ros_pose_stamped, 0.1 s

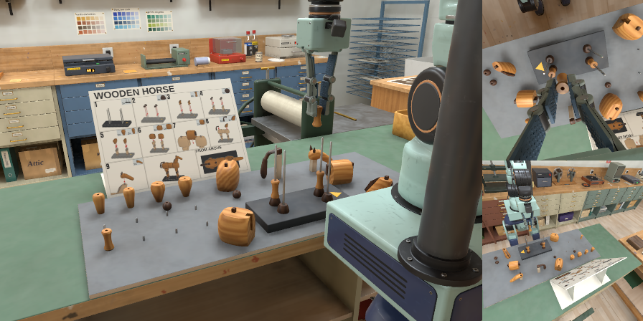R 374 -4 270, 0 1 -100, -1 100 1, 18. Base. Camera -340 495 479, 85 -37 -37, -41 -91 -2
pose: {position: {x: 0.3744, y: -0.0041, z: 0.2697}, orientation: {x: -0.003, y: 1.000, z: 0.007, w: 0.000}}
gripper: {position: 0.0183}
base: {forward: 0.0000, left: 0.0000, turn_left: 0.000}

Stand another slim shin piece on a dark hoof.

pose: {position: {x: 0.3712, y: -0.0375, z: 0.2537}, orientation: {x: -0.002, y: 1.000, z: 0.002, w: -0.001}}
gripper: {position: 0.0089}
base: {forward: 0.0001, left: 0.0000, turn_left: 0.000}
